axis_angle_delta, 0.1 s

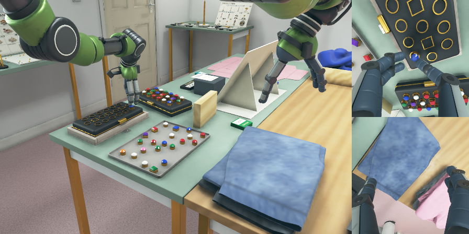R 723 -21 260, 19 6 -98, 91 -39 15, 126, tips 0 -75 146, 12 74 147, -12 74 147. L 569 553 88, -1 -6 -100, 17 98 -6, 19, tips 0 18 145, 12 -18 147, -12 -18 147. Camera 108 -409 503, 52 74 -42, 82 -57 -1

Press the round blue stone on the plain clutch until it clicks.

right position: 0.0 0.0 0.0
left position: -0.2 -1.0 -0.9; rotation: -1.00 0.10 0.00 3.2; gripper: 2.0; thumb: 0.0 0.0 0.0; index: 0.0 0.0 0.0; middle: 0.0 0.0 0.0
